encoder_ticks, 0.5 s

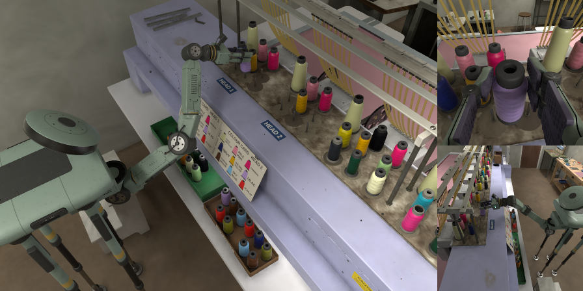R joints 23 117 -53 62 -134 85 41, 933 55 622, 93 -15 -33, -16 -99 -1, 42. Torso joints 609. Base. Camera 185 -1057 1561, 31 59 -75, 85 -53 -7
2309,3383,1442,2753,519,3011,2511,42,609,0,0,2048

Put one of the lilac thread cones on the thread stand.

2183,3405,1385,2467,501,2860,2396,20,609,0,0,2048
